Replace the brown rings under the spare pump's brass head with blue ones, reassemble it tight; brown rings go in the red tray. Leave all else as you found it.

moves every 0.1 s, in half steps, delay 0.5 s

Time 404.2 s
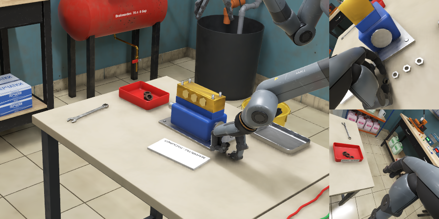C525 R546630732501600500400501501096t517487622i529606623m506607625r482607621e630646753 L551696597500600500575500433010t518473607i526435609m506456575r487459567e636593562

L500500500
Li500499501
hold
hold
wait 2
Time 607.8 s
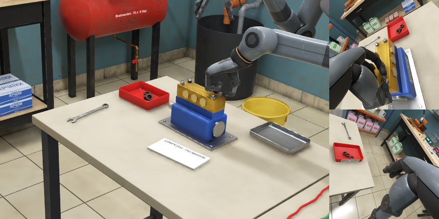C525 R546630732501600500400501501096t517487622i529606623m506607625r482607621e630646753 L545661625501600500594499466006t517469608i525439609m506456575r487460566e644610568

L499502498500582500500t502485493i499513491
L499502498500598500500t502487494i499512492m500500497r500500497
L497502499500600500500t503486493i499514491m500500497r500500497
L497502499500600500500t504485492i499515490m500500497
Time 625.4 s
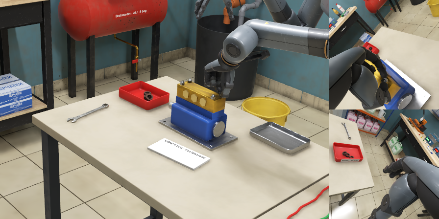C525 R547630732500600500400500501096t517487622i529606623m506607625r482607621e630646753 L545661625500600499535499406002t517468607i525443609m506456566r487459559e629597565

L503500498498402501500t500501500i500498500e566482479
L503500501501404502500r500500501e569516494
L501498502501406502500t501499500i500498500m500500503r500500503e562546507
L500498500499406503500t502497501i500504500m500500506r500500506
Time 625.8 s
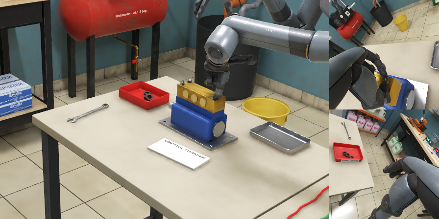C525 R546631732501600500400501501096t517487622i529606623m506607625r482607621e630646753 L544661625500600500505500400005t516469607i525441609m506456569r487460560e623600568

L499498498499402503500t501496501i499505500
L501498497498400501500t501496501
L503498498498398501500t500499500i499505500
L503498501498410501500t501497498i500504498
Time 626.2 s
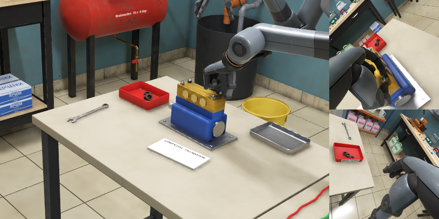C525 R547630732501600500400501501096t517487622i529606623m506607625r482607621e630646753 L544661624501600500567499426008t516472607i525438609m506456569r487460560e636598564

L501500502498446501500t501491495i499510494m500500497r500500498
L500502500498492501500t503484491i499515489r500500497
L497502499500548500500t503483492i499515489m500500497
L497502499499586498500t503482491i499517488m500500497r500500497
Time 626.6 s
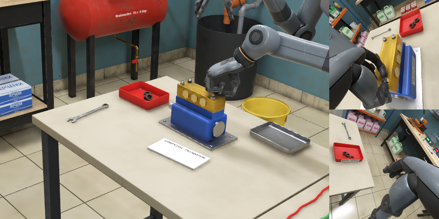C525 R547630732501600500400501501096t517487622i529606623m506607625r482607621e630646753 L545661624501600500599499488003t517469608i525442609m506456574r487460566e644615571

L497502499500600500500t503482491i499517489m500500497r500500497
L497502499500600500500m500500497
L498502501500596500500m500500497r500500497
L497504499500592500500
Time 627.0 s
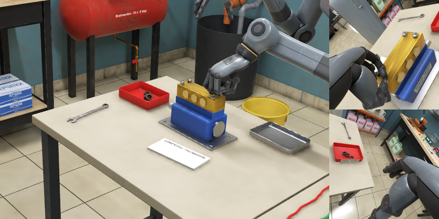C525 R546630732501600500400501501096t517487622i529606623m506607625r482607621e630646753 L545661624500600500596500527001t517467607i525444609m506456572r487460565e643625578

L497504499502592499500m500500497r500499497e446458493
L497504499502592499500t503484492i499515490
L497504499502596499500t501493497i500507496m500500499r500499500
L497502499501598502500t500501500i500499500m500500502r500501502
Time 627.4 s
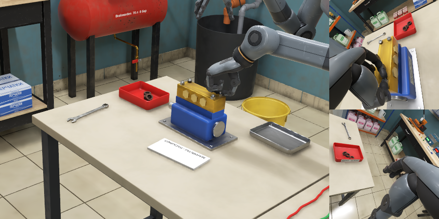C525 R547630732500600500400500501096t517487622i529606623m506607625r482607621e630646753 L545661625500600500592500460001t517467607i525444609m506456569r487460561e643607567

L496502500501570502500
L496502500502530499500t500503500i500498500
L500502500t500503500i500498500
L503500501500502500500t500505500i501495500
